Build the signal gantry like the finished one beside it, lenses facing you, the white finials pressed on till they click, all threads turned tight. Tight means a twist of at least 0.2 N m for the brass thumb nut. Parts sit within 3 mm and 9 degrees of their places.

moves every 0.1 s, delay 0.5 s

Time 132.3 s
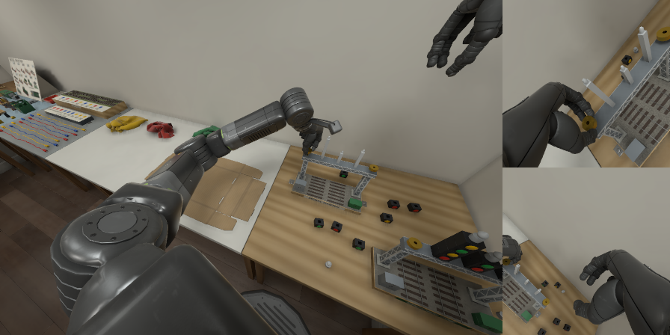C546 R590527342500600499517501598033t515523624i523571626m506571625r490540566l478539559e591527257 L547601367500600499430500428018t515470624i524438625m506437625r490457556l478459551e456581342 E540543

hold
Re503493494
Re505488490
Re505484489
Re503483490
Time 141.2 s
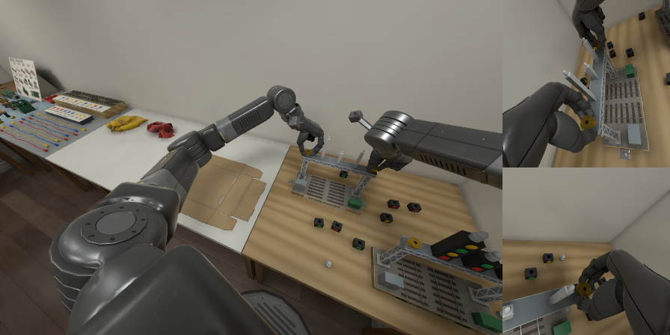C546 R595603346500600508592497540017t515531624i523563625m506562624r490543556l478542551e593535258 L547603367503600493400503493016t515468624i523439624m506436625r490457556l478458551e453578343 E540543

R503497501500475500500t499500500i500501500m500501500 L502497502501476500500t500501500i500499500m500499500
R503497501500461500500t499499500e525499478 L501497502501462500500
R503497501500454500500i500502500m500502500 L500497501500454500500t500500499i499498500m500498500
R503497500500453500500t500500499i500503500m500502500 L500498499500452499500t500500499i499498500m500497500
R503498499500456500500i500501500m500502500 L500498498501456499500t500501500i500498500m500497500
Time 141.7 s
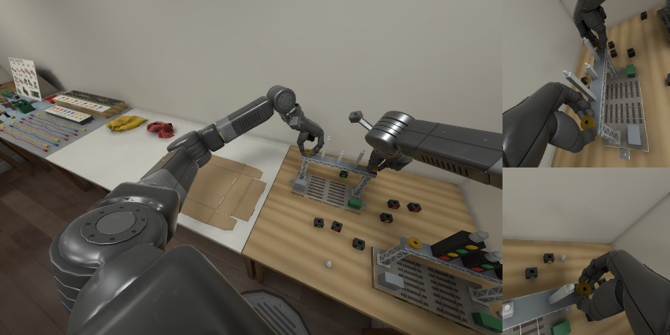C546 R595603346500600508590497543017t515531624i523564625m506562624r490543556l478542551e594534258 L547603367504600493401503490016t515469624i524439624m507436625r490457556l478458551e452578343 E540543

R502499499500460500500 L501498497501461500500i500498500m500499500
R500499499501462500500 L501498497500463500500t501499500i500499500
R499500499501463500500t499502500 L500499497500463500500i500501500
R499500498500463500500 L500499497500463501500t501498499i500501500
R500499499500461500500e489538514 L500499497500461501500
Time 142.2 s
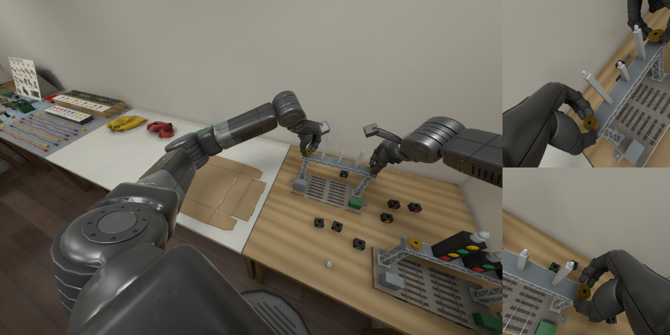C546 R595603346495600505543498590024t516526624i523566625m506565624r490543556l478542551e605536247 L547603368508600497429503429023t514473624i523436625m507433625r490457556l478458551e451579342 E540543

R501499500500460500500 L501500498500460501500
R501501499500467501500 L501500498500468500500
L500500499500484501500
R500498498501495500500 Lt500501500i500499500r500501501l500501501
hold
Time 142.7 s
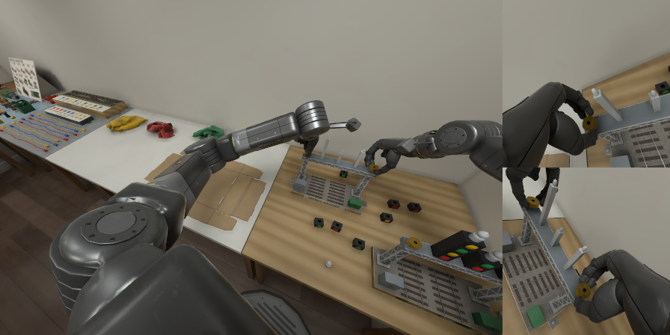C546 R594603346493600501478498598023t515527624i523566625m506566624r490543556l478542551e609549245 L547603368508600502488503401024t514473624i523435625m507433625r490457556l478458551e463582342 E540543

L500499498500500500500
Rt500500499
Rt500499500 Lr500500503l501500502
R499499499 Lt500501501i500499501r500501504l501502503
Li500498501m500499501l501501505
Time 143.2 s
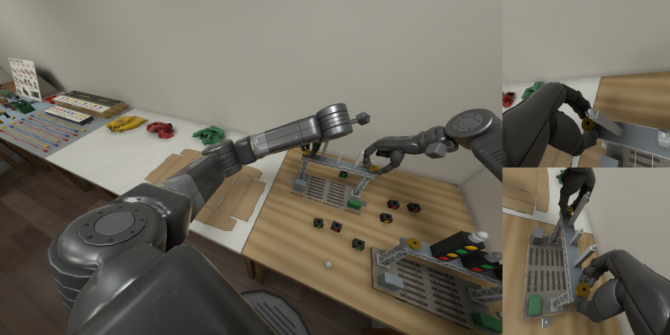C546 R595603346492600499444497583023t515527624i523566625m506566624r490543556l478542551e601557252 L547603368506600505523503403025t515473623i523435625m507433625r490458557l478459551e475583339 E540543

R499499499500502499500t500503501i501497501m500498501r500498510l501497508 L500499499500502500500t500497501i500503501m500504501r500501507l500501506
R499499498500506499500 L500498499500506500500t500495500i500504500
R499499498500515500500t501508498i500498499m500498499 L499498499500515500500t501493499i500504499m499503499r500500503e485496505
R499499498500527500500t503526490i498490495m500490495r499500500l500501500 L499498499500527500500t502480494i499510497m499508496r500500498l501500499
R499498499500535500500t504527489i498489495m499489495r500500497l500500497 L498498500500535500500t501483495i499508498l501499497
R499497500501538500500t504524491i498487496r500500497l501500497 L498498500500538500500t500481493i499509497m500509496r500500497
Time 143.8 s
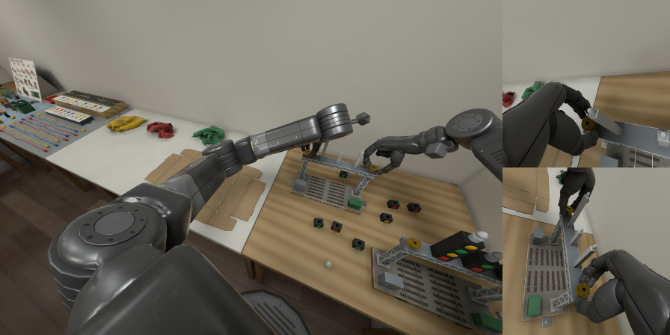C546 R595603346492600499445497583024t515527624i523566625m506566624r490543556l478542551e601557252 L547603368506600505524503403027t515474624i523433626m507432625r490459561l479461555e475583339 E540543

R500497500501539500500t504524491i498486496m500490496r500500497l501500498e506475493 L499497501500539500500m500508497r500500497l501500497
R501496501501538500500t504527489i497485495m500489496r500500497l501501498 L499497502500538499500t499483494i499508497r500500497l500500498
R501496501501538500500t504529488l500500498 L499497502500538499500t499485496i499506498m500507498r500500497l500500498
R501496500501539500500t504527489i497487495m500491496r500500497l500500498 L499497502500538499500m500506498r500500497l500500498
R501497500500540500500t504523492i498490497m500494497l500500498e484486517 L500497502500539499500t499485495m500505498l500499498e484491502
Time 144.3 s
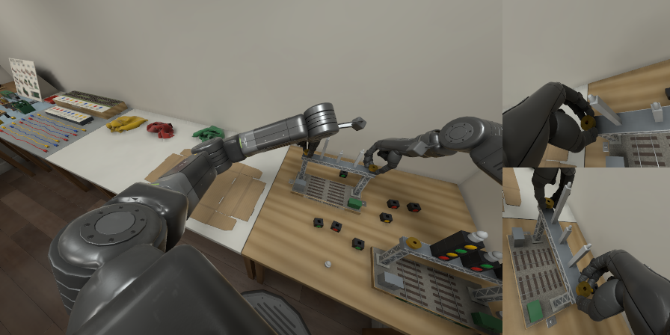C546 R595604346493600500475498597016t514532623i524564624m506562623r490541564l479539558e608555245 L547603368507600502490503401017t516469624i523438625m506436625r490460564l479461558e465582342 E540543

R501497500500541499500t504518494i499492498m500496498r500501497l500501498 L500497501500540499500t498488496i499504498m500504498r500499497l500499498
R500497500500541499500t503514496i499494499m500497499 L500497501501540499500t498490497i499503499m500503499l500499498
R500497500500541499500t503512497i499495499m500498500l500501499 L500498501501540499500
R501498500500534499500t503509498i499496499m500499500r499501499l500501499e474500524 L501498501500534499500t498487496i499506498m500505498r499499499l500499499
R501498500500520499500t504508498i499497499 L501498501500520499500t498485495i499507498m500506498
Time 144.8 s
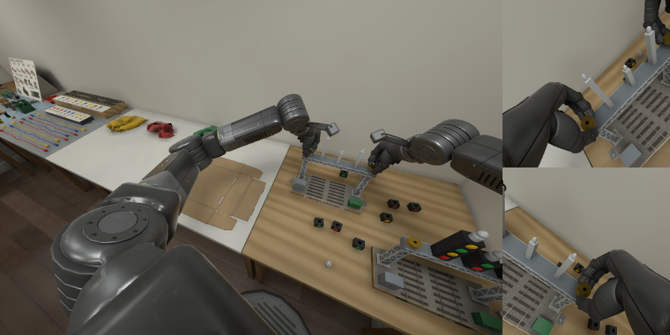C546 R595603346495600505540497592016t514531624i524563625m506561624r490540560l479539554e608544245 L547603368507600497430502428017t516470624i524439625m506437625r490460559l479460554e452580343 E540543

R501498500500508500500t504507498m500499499l500501499 Lr500498499
Rr500501499 Lt498484495
Rt505510498
Rt505516496i499494498m500496499 L500499499500500500500t498485495
hold
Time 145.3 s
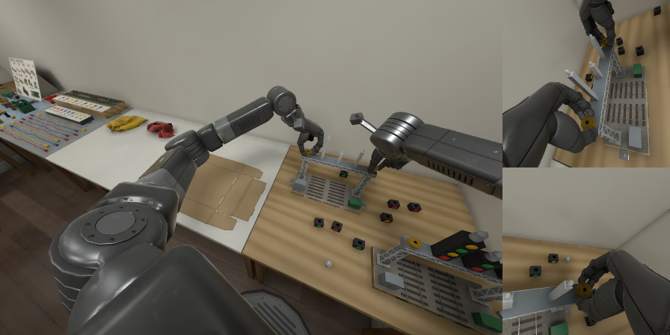C546 R595603346500600507588497547018t513530624i524563625m506562625r490541557l479541552e598542256 L547603368504600493401503487017t516470624i523438625m506436625r490459557l478459551e452577343 E540543

Rt505517495i499492497m500494498 Lt498485495
Ri499493498
L500499499
hold
hold
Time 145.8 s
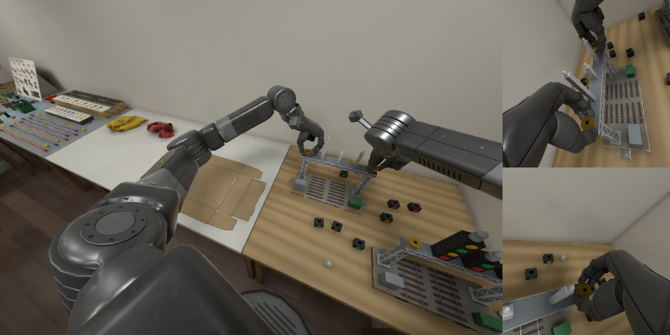C546 R595603346500600508591497541018t513530624i524563625m506562624r490543556l478542551e596542257 L547603368504600493400503494017t516470624i524439625m507437625r490457556l478458551e452577343 E540543

hold
hold
R501498499500497500500t503510498i499496499m500497499 L501498500500496500500t499492498i499503499m500504499
R501498499500490500500t500501500i500499500m500499500 L501497501500490500500t500499500i500501500m500501500
R502497500500476500500t500499500i500501500m500501500 L501497502500475500500t500501500i500499500m500499500
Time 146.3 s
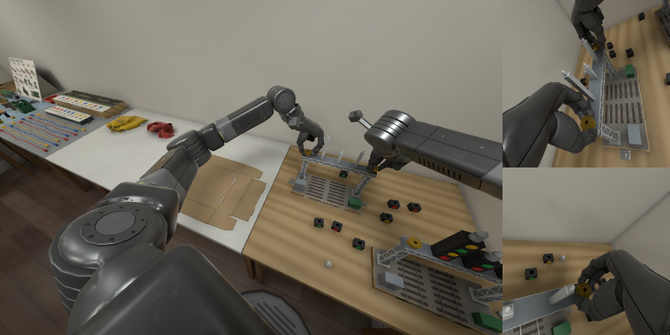C546 R595603346500600507591497541017t513530624i524562625m506561624r490543556l478542551e596542257 L547603367504600493400503494017t515469624i524439625m507436625r490457556l478458551e452577343 E540543

R502497500500462500500t500499500i500502500m500502500e525501476 L501497501501462501500t500501500i500498500m500498500
R502498500500454500500t500499500i500503500m500503500 L500498499501454500500t500501500i500498500m500497500
R502498499500453500500t499499499i500503500m500503500 L500498498500453500500i500498500m500497500
R502499499500455501500e515507484 L500498497500455500500t500500499
R501499499500459501500 L501498497500459500500
R500499500500461500500t501500500i500501500m500501500r500499502l500499501 L500499497500461500500t501499499
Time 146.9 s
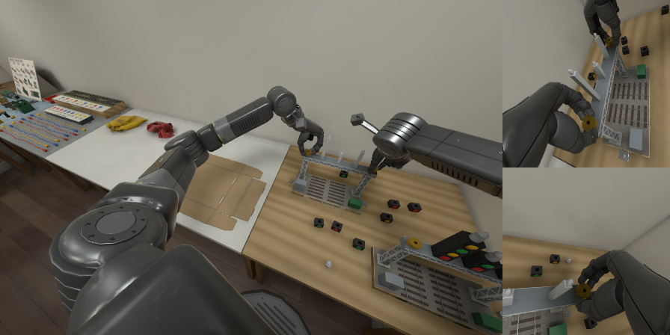C546 R595603346499600507580497560021t513527625i524563625m505562625r490543556l478542551e599542254 L547603368505600494404503471021t515472624i524437625m507436625r490457556l478458551e451577343 E540543

R498500499500462500500 L500500497500462500500
R498500498500462500500 L500499497500462500500
R500499498500460500500t500501500r500500501l500500501 L500500497500460501500
R502499499500459500500r500500501l501500501 L501501498499459501500
R501500499500470501500i500501500m501501500r500500502l500500503 L501500498499470501500e532499495
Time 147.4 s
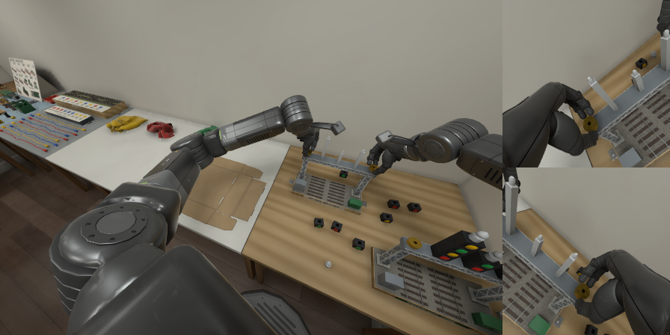C546 R595603347494600504515497599026t513525624i524566625m505566625r490543556l478542551e609544244 L547603368508600499452503413025t515474624i524435625m507432625r490457556l478458551e454579343 E540543

R499500499501485501500t501500500l500499503 L500500498500486501500
Rr500497504 Li500499500r500501502l500501501
Rl500500502
Rr500498503l501500502 Ll500500501
Rm500501500r500500502 Lt500500501i500499500r500501502l501501504
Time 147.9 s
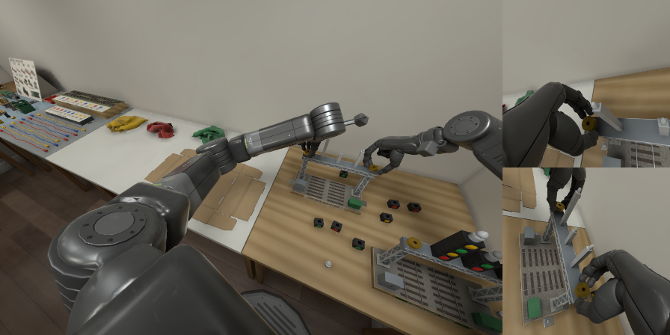C546 R595603347493600499450498587026t514526624i524567625m505566625r490542559l478541553e604556249 L547603368508600504518503402025t515474624i524435625m507432625r490457556l478458551e471582341 E540543

Rl500500502 Lt500501501r500503504
R501499499r500501501l500500502 L500499500i500499500r500501506l500501502
Rr500501501 Ll500500502
Rr500501501 Lr500499503l500500503
Rr500501501l501499501 L500499499r500500502l500500502
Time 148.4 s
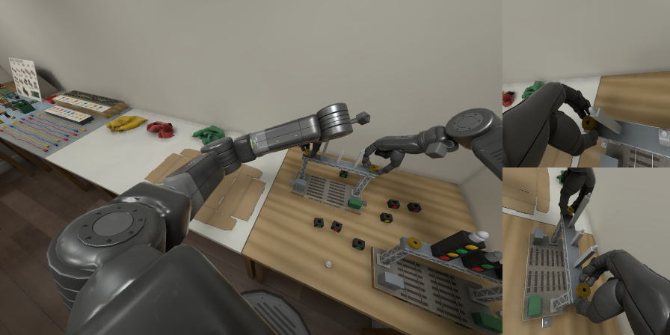C546 R595603346492600499444497583027t515526624i524568625m506567625r490539563l478540557e601557252 L547603368506600505524503403025t515473623i524434625m507432625r490458558l478459552e475581340 E540543

Lr500500502l500500502
Rr500500501
R500499498500501499500t500503500i500497500m500497500 L500499498500501500500t500499500i500503500m500504500l501501502
R499499498500505499500t500504500i500496500 L500498498500505500500i500504500
R499498498500512500500i500496500m500496500 L499498498500512500500t500498500i499500500m499501500
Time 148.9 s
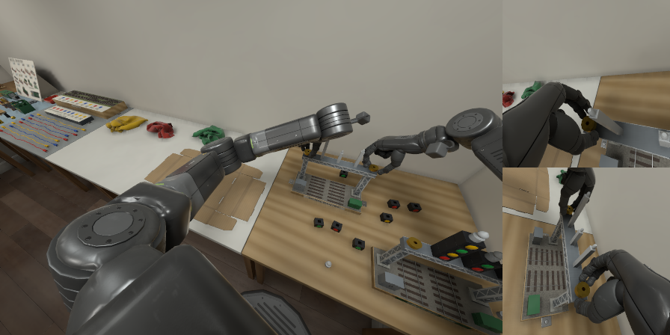C546 R595603347492600499444497583027t515526624i524568625m506568625r490540565l478540559e601557253 L547603368506600505524503403027t515474624i524433625m507432625r490459564l478460557e475581340 E540543

R499498498500523500500i499499500m499500500 L499498499500523500500t501482495i499506498m499506497r500500499l500500499
R499498498500533500500t503521493i498491497m499492497r500501498l500500498 L499498499500533500500t500497500i500502500m500501500r499500500l500500499
R499498498500537500500t505534485i497483494m499486493r500500497e514480483 L499498500500537500500t501489497i500505499m500505498r500500499
R500498499501539500500t506535483i497482493m500485493r500500497l501500497 L499498501500538499500t502474490i498511497m500513495r500500497l500500498
R500497501501538500500t507536482i497479492m500485493r500500497 L499498501500538499500t503463483i497516494m499518492l501500497
R500497501501539500500t506534484m500487494r500500497l501501497 L499498502500538499500t501469486i498513495m499514493r500500497e471492502
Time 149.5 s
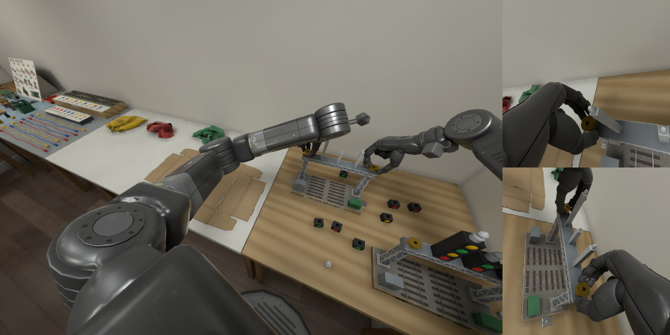C546 R595603346493600499451497587022t514528624i524565625m506565625r490540566l479539560e603556250 L547603368507600504516503401023t515473624i524435625m507435625r490459566l479461560e472581340 E540543

R500497501501539500500t506531487i498482494m499489496r500500497 L500497502500538499500t500472489i499512496m499514494r500500497l501499498
R500497501501540500500t506525490i498487496m499492497r500500497l500500498 L500497502500539499500t499476491i499510497m500512496l501499498
R500497500500541500500t506518494i498491497m499495498r500500497l500500498e481487520 L501497502500540499500t498480493i499508498m500509497r500500497l500500498
R500497500500540500500t506513496i498494498m500498499l500500498 L501498502501540499500t497485495i499505498m500507497l500500498
R500498501500540499500t506509498i499496499m501500500r500501498l500501498 L500498501501540499500t496490497i500503499m500505498r500499497l500500498
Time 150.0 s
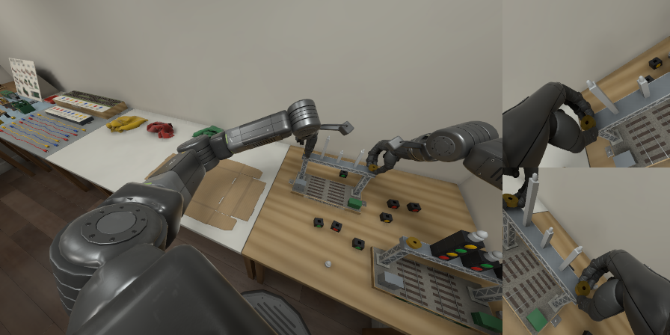C546 R595604346494600503511498599015t513532623i523564625m506561623r490540563l479539557e610547243 L547603368507600499455503411016t518469624i523439624m506438624r490459563l479461557e456580343 E540543

R500498501500538499500t505507498i499497499m501501500 L500499501500537499500t496492498i500501500m500503499l500499498
R500498500500525499500t505506499i500498499m500502501l500501499 L501499501500524499500t495494498i500501500m500503499
R500498500500511500500t506509498m500501500r499501499 Lr499499499l500499499
Rt506514497i499496499m500498500r499502499 Lm500503499
Rt506520494i499493498m500494498 Lt496491498m500504499r499499499
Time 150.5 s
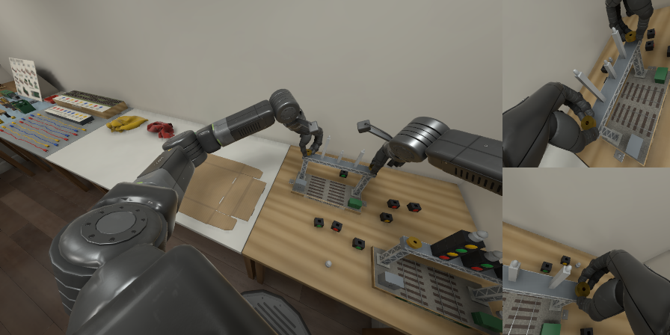C546 R595603346497600507571497570016t513531624i524563625m505561624r491540558l479540553e603540251 L547603368505600495409503460016t518470624i523439625m506438625r490460559l479460554e449577343 E540543

Rt506521493i499491497m500493497 L500499501t497488497i499503499m500505498
R501499499500500500500 L500499499500500500500t498487497r500499499l500499499
Rm500495498
Rr500501499l500501499
Lm500506498
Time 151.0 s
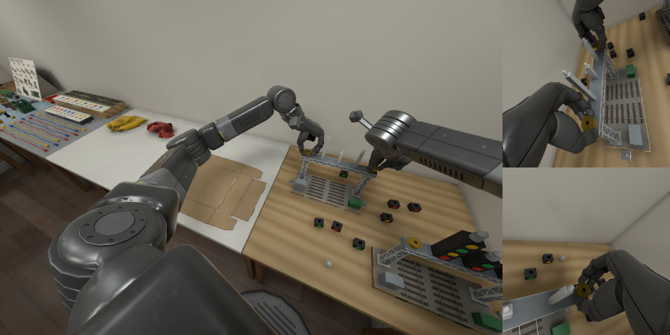C546 R595603346500600507591497541018t513529624i524563625m506562624r490542557l479541552e596541257 L547603368504600493400504494018t516471624i524438625m506437625r490458557l478459552e452577344 E540543

R501499500500499500500t504512497i499495499m500497499 L501499500500498500500t498493498i500502499m500504499
R501498501500496500500t501502500i500499500m500499500r500499500l500499501 L501499501500495500500t500499500i500501500m500501500
R501498501500487501500t500499500i500501500m500501500r500499501 L501498502500486501500t500501500i500499500m500499500
R502498501499472501500t500499500i500502500m500502500 L501498501500471501500t500501500i500498500m500498500
R502498500499459501500t500499500i500503500m500503500e526503475 L500498500500459501500t499501500i500498500m500497500
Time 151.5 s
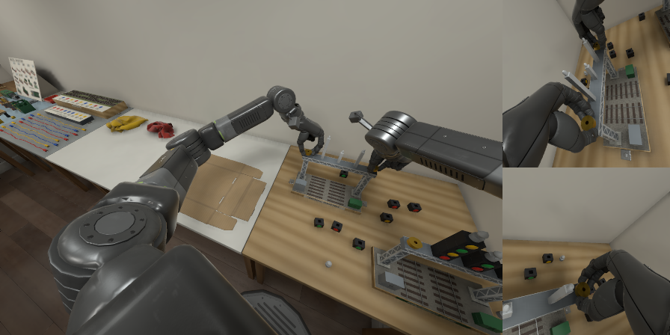C546 R595603346501600508591496541016t514530624i524562625m507561624r490543556l478542551e596541257 L547603368504600493400504494017t516470624i523438625m506437625r490457556l478458551e452577344 E540543

R502498499500454500500 L500498498500454500500t499501500i500497500m500497500
R502498499500454500500t500500499m500502500e520508478 L500498498500454500500t500502500
R502499499500457500500 L500499497500456500500t500502499
R501499500500460501500t500501499 L500499497500460500500m500499500
R499500499500462501500 L500499497500462500500
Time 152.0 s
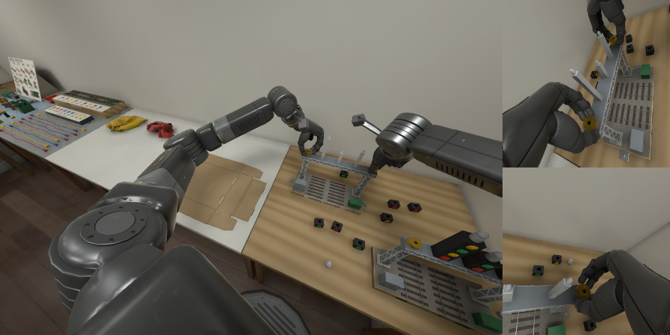C546 R595603346498600507576497564022t514526625i524564625m507562624r490542557l478541552e600541253 L547603368505600494406503466022t517473625i524436625m507436625r490457556l478458551e450576343 E540543

R497500499500462501500 L500499498500462501500t500499500i500499500r500502504l500502503
R498500498500461500500 L500499498500461501500r500501504l500501503
R501499499500460500500 L501500498500460501500t499499500r500502507l501502506
R502499499501461500500 L501501497500462501500l501501504
R500500499501474500500m500501500r500499502l501500501 L500500498500475501500r500501504l500500503e526499496
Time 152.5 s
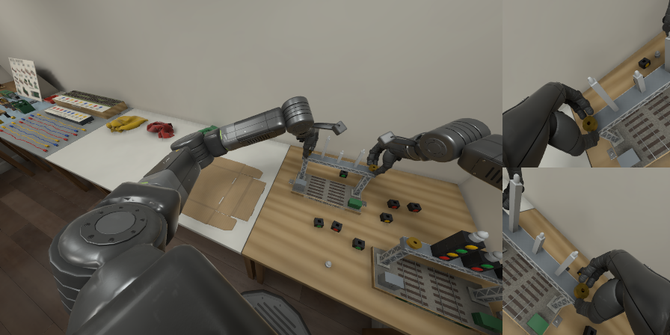C546 R595603347494600503511498599025t514526624i524566625m507565624r490542557l478541552e609546244 L547603368508600499455503411027t516475624i524434625m507433625r490457556l478458551e454578343 E540543

Ri500501500m500502500r500499504l501498503 Lr500500502l500500502
Rt501500501i500502500m500502501l501497503 Li500499500r500500502
Rm500502501l500499505
R501498498500500500500r500499505 L500499498l501500501
hold
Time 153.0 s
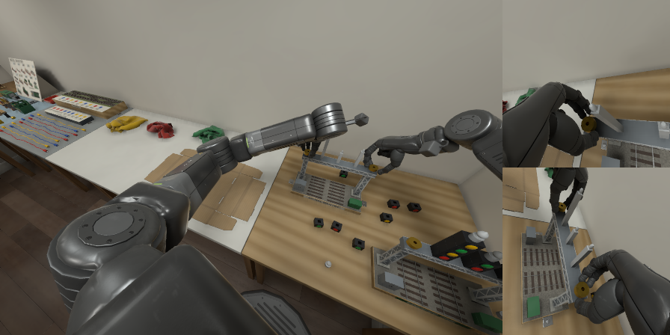C546 R595603347493600499448497585025t514526624i524566625m507565624r490542557l478541552e603556250 L547603368507600504520503402027t515475624i524433625m507433625r490460563l479460557e472581341 E540543

R500499499r500499504l501500502 Ll500501501
Rr500500502
hold
Rl500500501
R499499497
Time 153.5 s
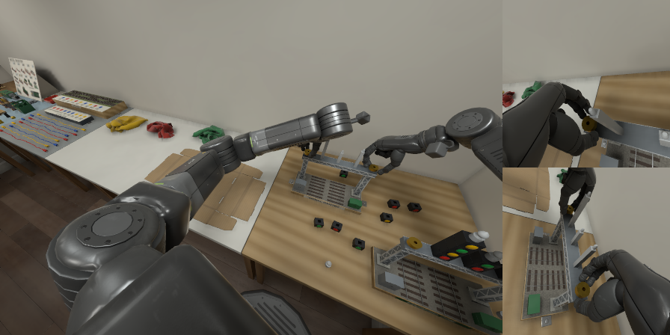C546 R595603346493600498444497583027t515526625i524568625m507567625r490540563l478539557e601557253 L547603368506600505524503403027t515475624i524432625m507433625r490460566l479460559e474580341 E540543

hold
hold
hold
R499498499500504500500t500504499i500498500m500498500 L499498498500504500500t500498500i500502500m500503500
R498498499500510500500t500505499i500496500m500496500 L499498498500509500500t500496500i500504500m500504500
R499498499500522500500t500504500 L499498499500521500500
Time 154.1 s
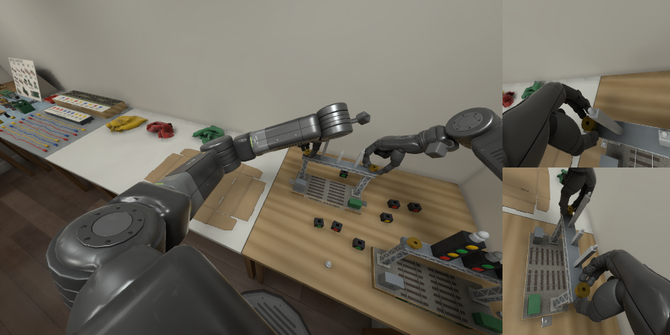C546 R595603346493600498444497583027t515526625i524568625m507568625r490540566l479539560e601557252 L547603368506600504524503403027t515475624i524432625m507433625r490460566l478461560e474580340 E540543

R499499498500532500500t501505499i499499500m500499499 L500498499500532500500t500496500i500503500
R499498498501538500500t502518494i498494498m499494497r500500498l500500498 L499498500500539500500t501489497i499504499m499506498r500500499l501499499
R499498499501540500500t504530487i498487495m499488494r500500497l501500497 L499498500500540499500t502473490i498511496m499513494r500500497l501499497e462494504
R500497500501540500500t505533485i498484494m499485494 L499498501500539499500t503463482i498517493m499518490
R500497501501540500500t506533486i498483494m499485494r500500497l501501497 L499498502500539499500t502467485i498515494m499516492r500500497l501500497
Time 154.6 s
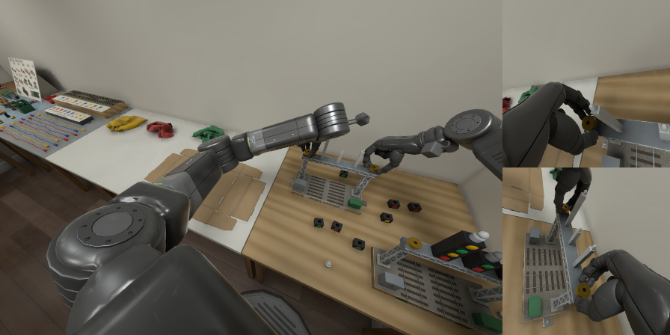C546 R594603346493600499452498588022t514528624i524565625m507565625r490540566l479539560e603557251 L546603367506600504515503401023t515473624i524434625m507435625r490460566l478461560e473580341 E540543

R500497501501540500500t506532486m499486494r500500497 L499497502500540499500t501469486m499517492r500500497
R500497501500540500500t506529487i498486495m500489495l500500498 L500497502501540499500t500471488i498513496m500516493l500500498
R499497500500541500500t505524491i498490497m501492497r500500497l500500498 L500497502501540499500t499475490i499512496m501514494r500500497l500500498
R499497500500541499500t505518494i498493498m501496498l500500498 L500497502500540499500t498478492i499509498m500511496l500500498
R499497501501540499500t505513496i498495499m500497499r500501497l500501498e474496527 L500498501500539499500t497483494i499506498m499509496r500499497l500499498
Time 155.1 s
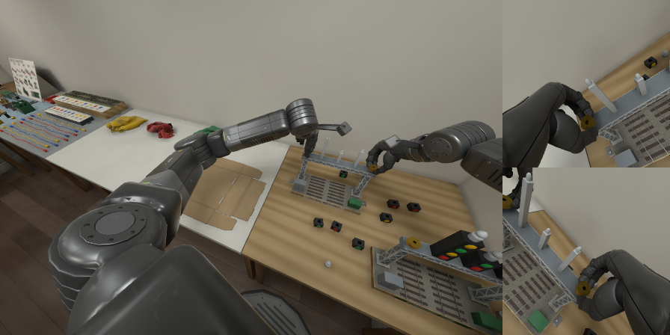C546 R595604346494600504517497599015t513532623i524564624m506562624r490540563l479539557e610549243 L547603368507600499450502413016t517469623i524438624m506438624r490460563l479460557e456579343 E540543

R500498501500538499500t505510497i499497499m500498499l500501498 L500499501500538499500t496488497i499504499m500507498l500499498
R500498501500525500500t505508498i499498499m500499499 L500499501500525499500t495492498i499502499m500505498r500499498l500499498
R500498501500511500500r499501499l500501499 Lt495494498i499501499m500504498r500499499
Rt505513497i499495499m500497499 Lt495494498m500504498l500499499
R501498500t506521493i499491497m500493497r499502499 Lt496492498m500505499r499498499
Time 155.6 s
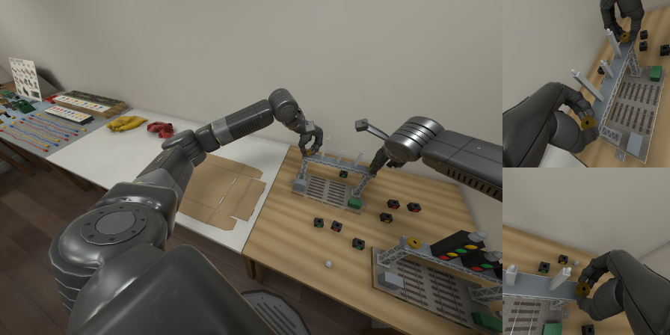C546 R595604346498600507576497565016t512531624i524563625m506562624r490540559l479540553e604544250 L547603368505600494406502465016t518469624i524438625m506438625r490460559l479460554e449577343 E540543

Rt507527490i499488496m499490496 Lt497485496i499505499m500508497
R500499499 L500499499t499478492i499509498m499512495
Rt507527490
Rm500490496 Lt499478492i499509497m499513494
Ri498488496
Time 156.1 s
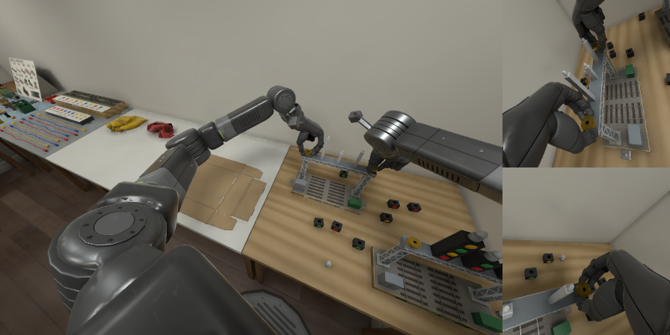C546 R595604346500600508591497541018t513530624i523563625m506562624r490541557l478542551e597544257 L547603368504600493400503494018t516471624i523437624m506437625r490459557l478459551e452576344 E540543

R500499500500499500500t504516495i499493498m500494498 L501499500500499500500t499487496i499505498m500508497
R501498501500495500500t501503500i500499500m500499500 L501498501500495500500t500498500i500501500m500501500
R501498501500486500500t500499500i500501500m500501500 L501498502500486500500t500501500i500499500m500499500
R502497501500471500500t500499500i500502500m500502500 L500498502501470501500t500501500i500498500m500498500
R502498500499459500500t500499500i500503500m500502500e525501475 L500498500500458501500t500501499i500498500m500497500
R503498499499454501500t500499499m500502500 L500498498500453500500t499501499i500498500m500497500
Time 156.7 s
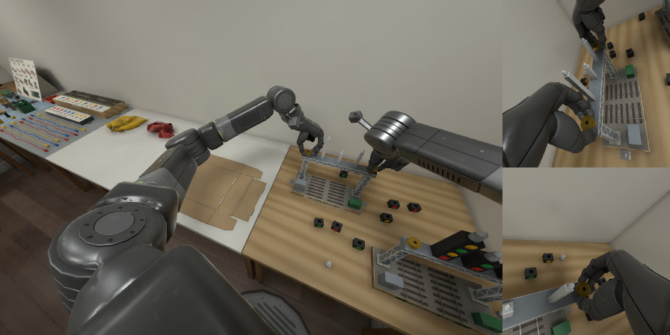C546 R595604346500600508591497541016t513531624i524563625m506561624r490543556l478542551e597544257 L547603367504600493400504493016t516469624i523439624m506437625r490457556l478458551e452576344 E540543

R502498500500453501500t500500499i500501500 L500498498500453500500
R502498500501456501500i500499500 L500498497500457500500
R501499499501458500500t500502499i500499500 L500498497500459500500
R500499499500460500500 L500499497500460500500
R498500499500461501500 L500499497500460501500
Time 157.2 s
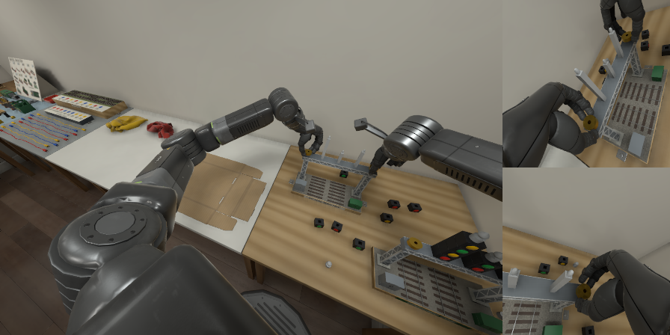C546 R595603346497600506565497576023t513527625i524565625m506564624r490543556l478542551e604544250 L547603368506600495413503451023t516473624i524435625m506434625r490457556l478458551e449576343 E540543

R498500499500460501500t499502500 L501500498500460501500m500499500r500501502l500501501
R501500499500459500500 L501500498500459501500
R502499499501463500500 L501501498500464501500e537500494
R500499499501477500500 L500500498500477501500l501500501
Rt500499500
